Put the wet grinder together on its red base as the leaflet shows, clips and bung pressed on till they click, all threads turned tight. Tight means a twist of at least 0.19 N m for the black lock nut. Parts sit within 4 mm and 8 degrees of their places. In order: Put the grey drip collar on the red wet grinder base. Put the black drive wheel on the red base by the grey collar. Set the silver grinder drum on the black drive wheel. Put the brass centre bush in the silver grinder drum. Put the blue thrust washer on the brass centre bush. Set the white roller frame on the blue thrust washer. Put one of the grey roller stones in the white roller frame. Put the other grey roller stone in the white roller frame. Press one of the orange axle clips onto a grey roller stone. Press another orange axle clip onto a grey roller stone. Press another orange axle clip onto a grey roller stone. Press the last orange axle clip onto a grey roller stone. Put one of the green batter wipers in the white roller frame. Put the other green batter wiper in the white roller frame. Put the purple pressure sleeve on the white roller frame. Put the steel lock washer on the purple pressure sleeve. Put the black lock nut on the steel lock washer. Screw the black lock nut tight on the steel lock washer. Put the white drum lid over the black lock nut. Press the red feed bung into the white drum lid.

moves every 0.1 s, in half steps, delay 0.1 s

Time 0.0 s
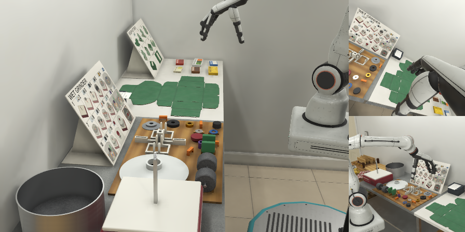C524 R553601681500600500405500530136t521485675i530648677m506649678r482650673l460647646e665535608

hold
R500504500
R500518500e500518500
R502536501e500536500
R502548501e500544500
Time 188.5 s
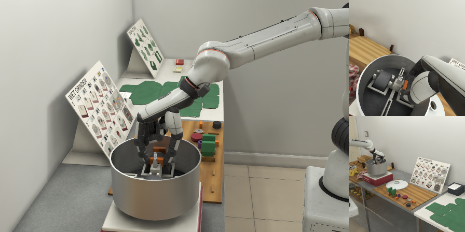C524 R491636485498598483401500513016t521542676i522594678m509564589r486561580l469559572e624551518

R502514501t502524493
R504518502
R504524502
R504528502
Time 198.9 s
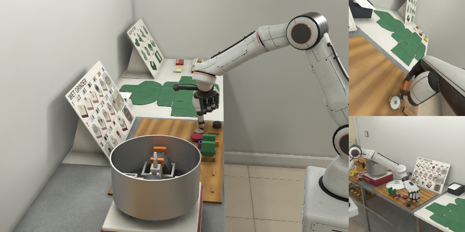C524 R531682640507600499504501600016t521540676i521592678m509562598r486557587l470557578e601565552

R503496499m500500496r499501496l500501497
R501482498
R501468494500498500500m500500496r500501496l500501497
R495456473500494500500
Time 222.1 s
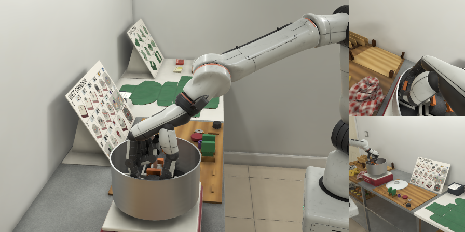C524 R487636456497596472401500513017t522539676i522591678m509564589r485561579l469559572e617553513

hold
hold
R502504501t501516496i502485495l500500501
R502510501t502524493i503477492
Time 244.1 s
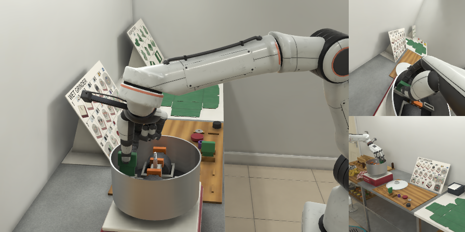C524 R472628478483598508508493599008t521553677i533582678m510582678r486560579l469559572e586558462

hold
R499506506496500498500
R496514509492500494500
R498524510t503534486m498482491r499501500
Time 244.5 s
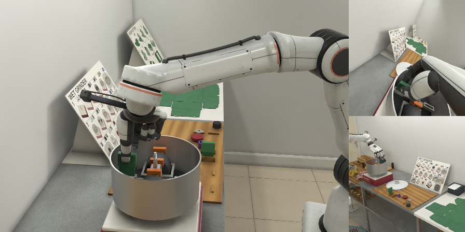C524 R471630478485599506508496600008t521553677i533582678m510582678r486560579l469559572e585559462

R501526507496500498500
R503524503
R501516503
R504508502
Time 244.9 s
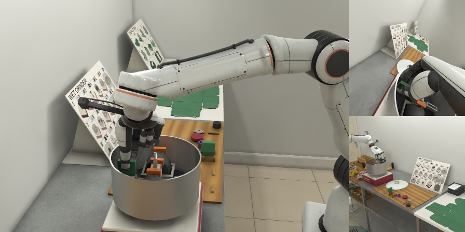C524 R471636479486599504508497600008t521553677i533582678m509582678r485561580l469559572e584560463

hold
hold
R502498501
Rt502526490i498488495m499486494
Rt501509497i499496498m500495498
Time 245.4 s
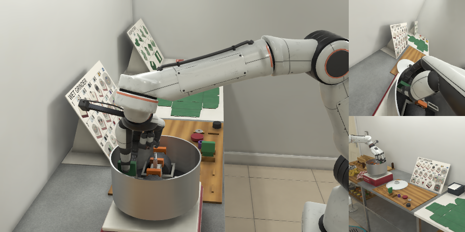C524 R471636479486599504508497600008t521553677i533582678m509582678r485561580l469559572e584559463

Rt500499500i500501500m500501500
Rt500499500i500501500m500501500
Rt500499500i500502500m500502500
Rt500498500i500502500m500502500
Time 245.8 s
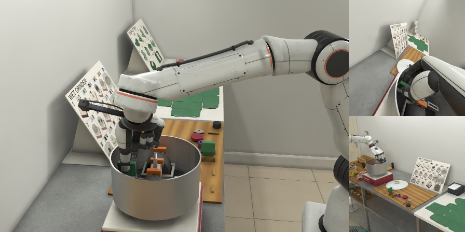C524 R471636479486599504508497600013t521551677i533585678m509584678r485561580l469559572e584559463

Rt500493499i500506500m500505499r500499502l500499502
Rt500493500m500505500r500500505
Rt500495500i500503500m500503500r500499506l501497507
Ri500499500r501495506l501499504
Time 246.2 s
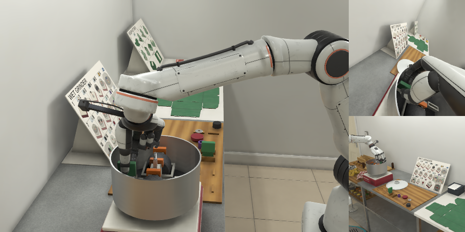C524 R471636479486599504508497600025t521544677i533590678m509589678r486560584l469557576e584559463

Rr500496506l501498507
Rr500499507l501499506
hold
hold
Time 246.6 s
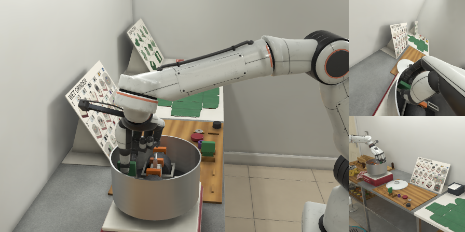C524 R471636479486599504508497600024t521544677i533589678m509589678r486557593l470556584e584559463

R504482502t500498500i500502500m500502500r500500501l500500501
R504462502
R505436504
R508422510
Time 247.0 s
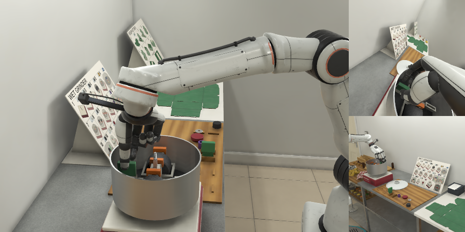C524 R471629479486599504508497600028t521542677i533590678m509591678r486557594l469556585e585559463

R520424529499502497500
R532438550500502496500
R547464570498500495500
R556486583499500493500
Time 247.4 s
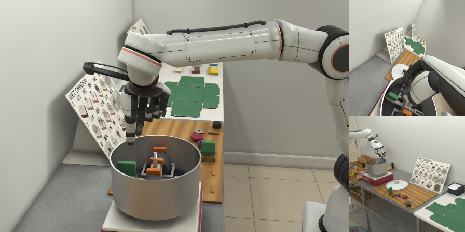C524 R478616489488599503509498600028t521542677i533590678m509591678r486557594l469556585e591556466

R559504591499502493500
R557514590499502493500
R558520589499502493500
R559524587501502494500
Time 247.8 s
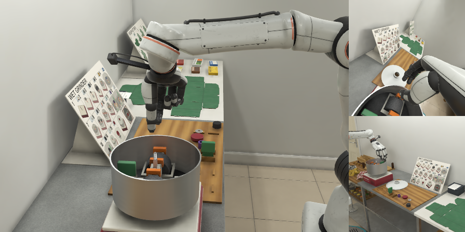C524 R491619508493600501509499600028t521542677i533591678m509591678r486557594l469556585e601553471

R555528585502502492500
R556530583502502492500
R557532586502502492500
R557530586501502494500
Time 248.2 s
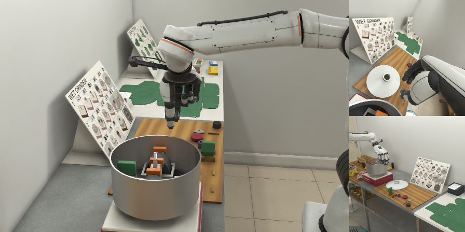C524 R503625526499600500510500600028t521542677i533591678m509591678r486557594l469556585e608551474

R555530585501502494500
R555530585501502494500
R554534582501502494500
R554538582502502492500
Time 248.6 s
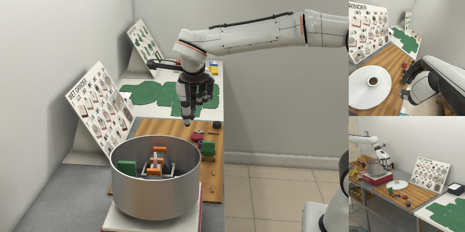C524 R516633545503600499511501599028t521542677i533591678m509591678r486557594l469556585e611551475

R553544582503502493500
R551550576503502495500
R547558570501502494500
R544566567
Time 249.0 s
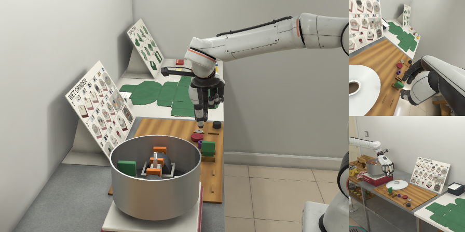C524 R527644561508600498512501599028t521542677i533591678m509591678r486557594l469556585e609551479

R533572553502500496500
R523574537503500497500
R513562519
R506538507
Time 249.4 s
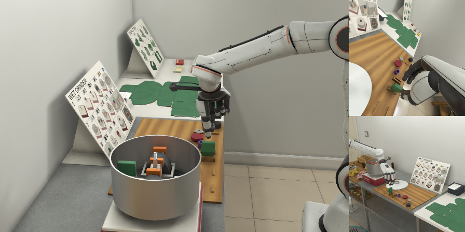C524 R533659570510599498512501599028t521542677i533591678m509591678r486557594l469556585e605552483

R502518501
hold
hold
hold
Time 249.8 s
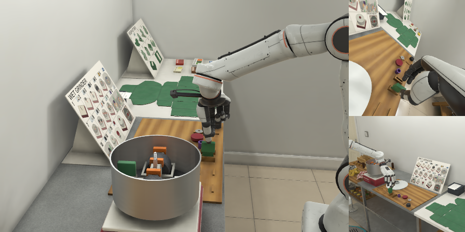C524 R533661570510599499512500599028t521542677i533591678m509591678r486557594l469556585e604553484

hold
hold
R501498498
hold
R501500498
R501500498
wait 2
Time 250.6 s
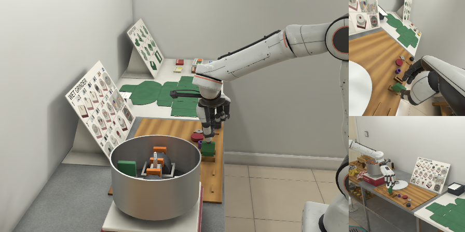C524 R533661570510599499512500599028t521542677i533591678m509591678r486557594l469556585e604553484

R501508498500502500500
R501518498
R503526499498502499500
R503528499500504500500
R503524499
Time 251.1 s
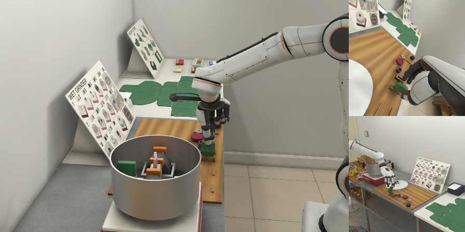C524 R533666570511599498514501599028t521542677i533591678m509591678r486557594l469556585e602554485

R501514498
R500504500500500500500
hold
hold
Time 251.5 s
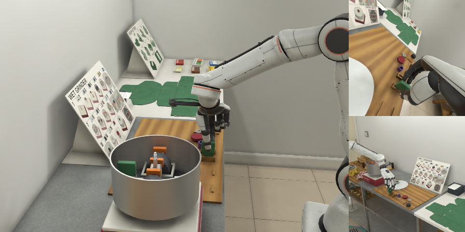C524 R533669570511599498514500599028t521542677i533591678m509591678r486557594l469556585e601554486

hold
Rt500506500i500497500m500495500
hold
Rt500505500i500496500m500495500
Rt500504500i500496500m500495500
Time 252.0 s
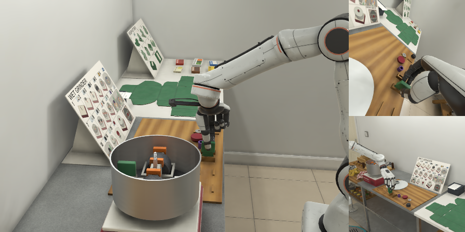C524 R533669570511599498514500599018t521547677i533587678m509586678r486557594l469556585e601554486

Rt500504500m500495500
Rt500504500i500496500m500495500
Rt500499500i500496501m500499500
R501500498t500499500
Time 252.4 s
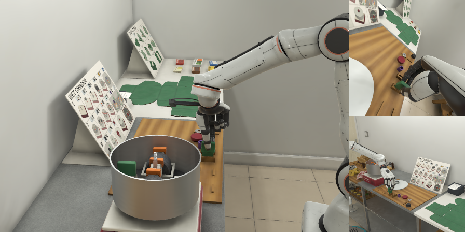C524 R533669570511599498514500599012t521549677i534583678m509582679r486557594l469556585e601554486

Ri500495500
Rt501507498i500496498m499496498
Rt502521493i498491496m499490496r500501497l501500497
Rt504533487i497486494m499485493r500500496l501501496
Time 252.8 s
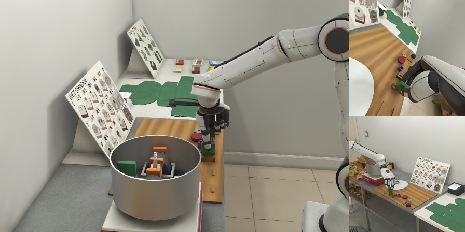C524 R533669570511599498514500599010t521550676i534580678m509581678r486557593l470556584e601554486

Rt504536485i497483493m499484492r500500496
Rt504535486i497483493r500500496l501501496
Rr500500496
Rr500501496l501501497
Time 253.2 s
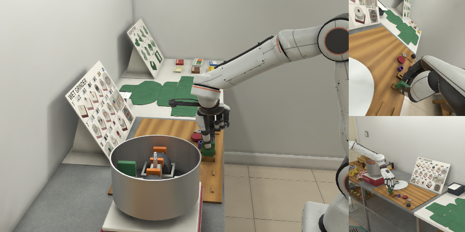C524 R533669570511599498514500599008t521551676i534580678m509581678r486557587l470557579e601554486

Rr500501496l500501497
R502490501
R502472501t504534486r499501496l500501497
R500448496
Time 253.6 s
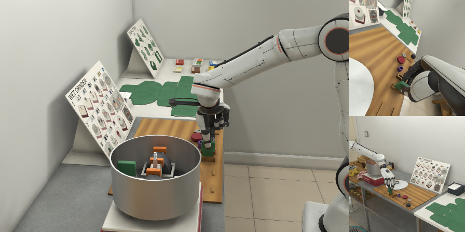C524 R533666570511599498514500599008t521551676i534580678m509581678r486558583l470558575e602554485

R500426487r500501497l500501497
R494416471r500502498
R487412448501500498500
R484418431502500496500
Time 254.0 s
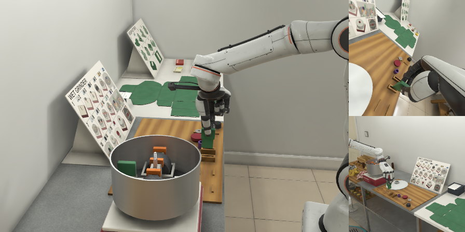C524 R531649563511599499515499599008t521551676i534580678m509581678r486560580l469559572e609551480

R481424423502498496500
R479430417500498496500
R478434415500500496500
R477436412500500496500
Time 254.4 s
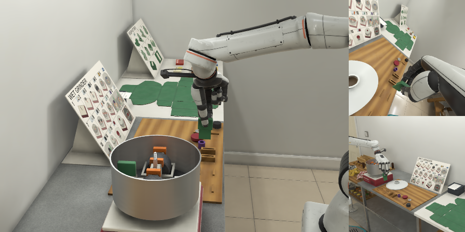C524 R526633546513599502514496599008t521551676i534580678m509581678r486560580l469559572e613550474

R478440410500500496500
R478442410500500496500
R477440408500500496500
R477440408
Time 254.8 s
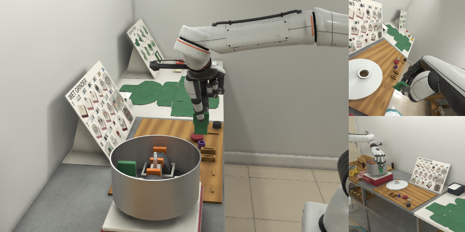C524 R521620527515599504514494599008t521551676i534580678m509581678r486560580l469559572e614550472

R476442409500498496500
R478442410
R477442408500500496500
R475448407500500496500
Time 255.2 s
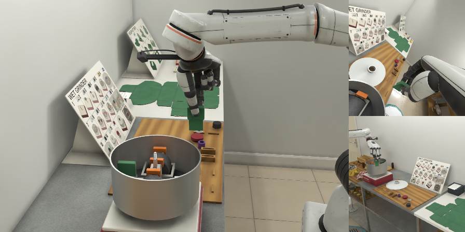C524 R515607507517598507513491599008t521551676i534580678m509581678r486560580l469559572e609551470

R474456404500500496500
R475472402500500496500
R475494402500500496500
R477526412500500496500
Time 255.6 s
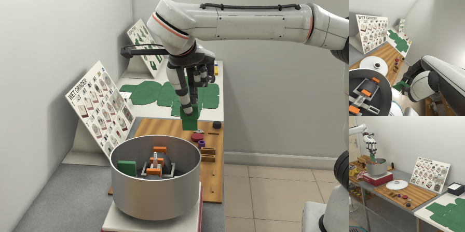C524 R509601485519598508513489599008t521551676i534580678m509581678r486560580l469559572e599553466

R481560432
R488582455499498497500
R495592473
R501580489
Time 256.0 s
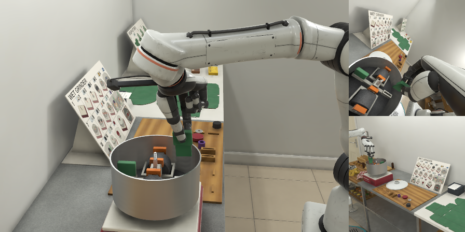C524 R506616474521597510511488599008t521551676i534580678m509581678r486560580l469559572e594555462

R501558498
R502530501
R503512503
hold
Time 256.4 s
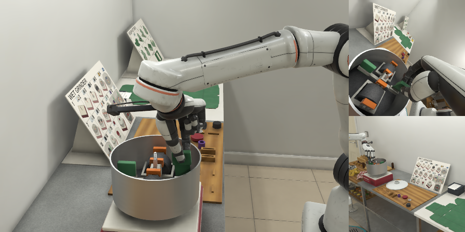C524 R506625474521597509512488599008t521551676i534580678m509581678r486560580l469559572e593555462

hold
R502498501
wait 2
R503498503
hold
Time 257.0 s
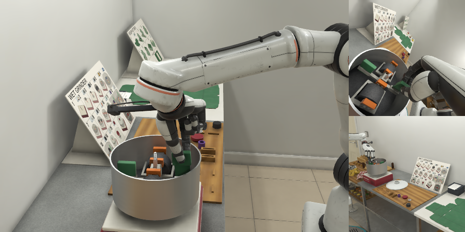C524 R506625474521597509512489599008t521551676i534580678m509581678r486560580l469559572e593555462

hold
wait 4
R505504504496502498500
R506508507494504499500
R504508506494504499500
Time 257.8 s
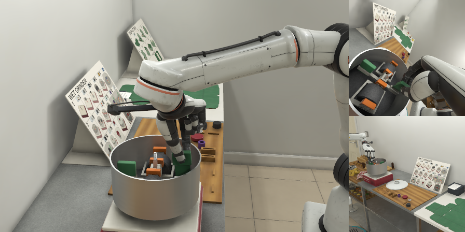C524 R506626474521597507513490599008t521551676i534580678m509581678r486560580l469559572e593555463

R503506503498502499500
hold
hold
hold
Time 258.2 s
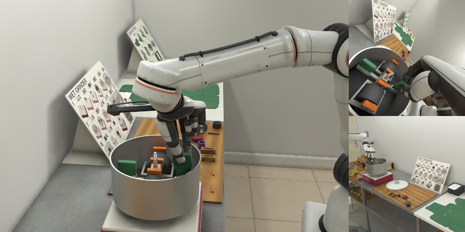C524 R506627474522597505514492599008t521551676i534580678m509581678r486560580l469559572e593555463

hold
R502498501
R501498498i496482493m499483491r499501499
R497500497
R496500494
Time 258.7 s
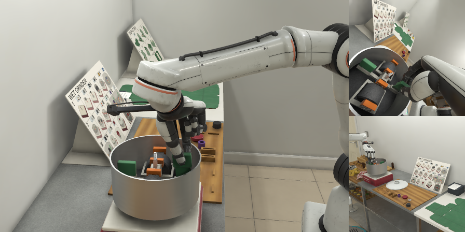C524 R506627474522597505514491599008t522551676i534580678m510581677r485561579l469559572e592556462

R495498496
R496500498
R500502500
R506502505496500505500
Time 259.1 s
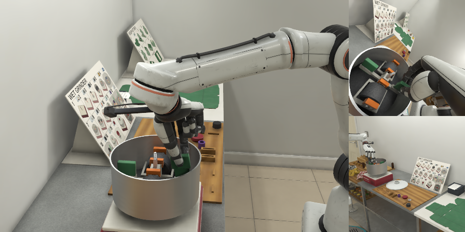C524 R505628473522597506514491599008t522551676i534580678m510580677r485561579l469559572e591556462

R509502509492500507500
R512502512491500509500
R510504511491500509500
hold
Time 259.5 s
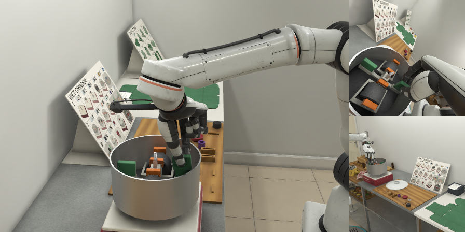C524 R507629475517599500514498599008t522551676i534580678m510580677r485561579l469559572e597554464

hold
R502498501
hold
R504500502499500502500
R506506505496500505500
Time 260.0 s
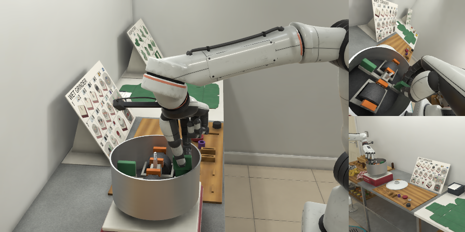C524 R507629475516599499514499599008t522551676i534580678m510580677r485561579l469559572e598554465

R511512510494500508500
R509520509495500506500
R505528504
R501524503499502502500
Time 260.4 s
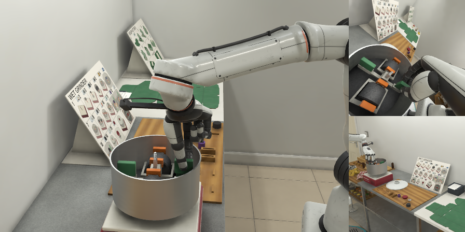C524 R508634476512599496514502599008t522551676i534580678m510580677r485561579l469559572e601553466

R502516501
R504508502
hold
hold
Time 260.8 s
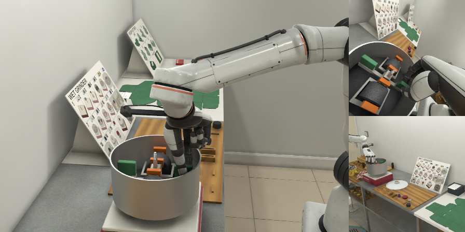C524 R508636476512599496515503599008t522551676i534580678m510580677r485561579l469559572e601553466

hold
Rt503526490i497487495m498488494
Rt501509497i499495498m499496498
Rt500499500i500501500m500501500
Rt500499500i500501500m501501500
Rt500499500i500502500m501501500
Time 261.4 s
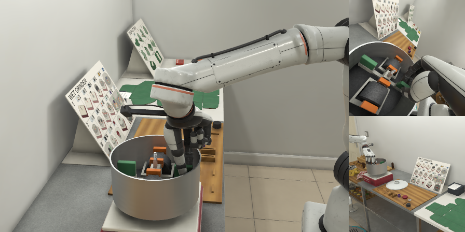C524 R508636476511599496515503599012t521549676i534582678m510582678r485561579l469559572e601553466

Rt500498500i500502500m500502500
Rt500495500i500507500m500506500r500499502l500499502
Rt500494500m499506500r501496504
Rt500497500r500498508l501497507
Rr500499506l501499504
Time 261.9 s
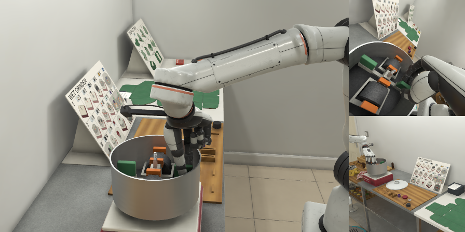C524 R508636476512599496515503599024t521543676i534588678m510588678r486558583l469558574e601553466

Rr500500504l501498508
Rr500500503
Rr500500503l501499505
Rr500500503
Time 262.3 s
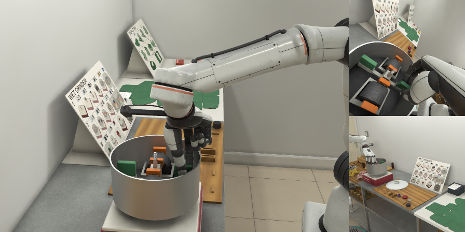C524 R508636476512599496515503599024t521543676i534589678m509589678r486558589l469555583e601553466

Rr500500503
R502496501t500497500i500503500m500503500r500500503
R502482501t500492500i500508500m500508500
R501462503t500493500
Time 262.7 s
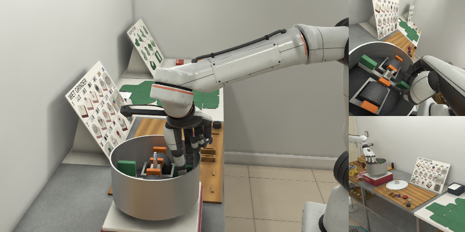C524 R508635476512599496515503599031t521540676i534592678m509593678r486558593l470555584e601553466

R502438505500498500500
R504424511500496500500
R508430535500488500500
R512450560500480500500
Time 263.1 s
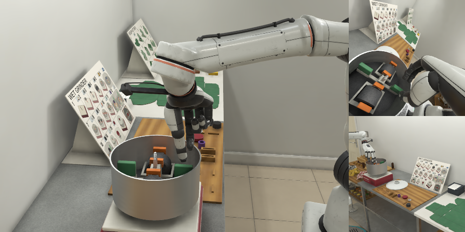C524 R508621479511599496510503599040t521536676i534597678m509597678r486558594l470555584e605552467

R516478585499472502500
R520500600498466504500
R521518602498466504500
R521528602500466504500
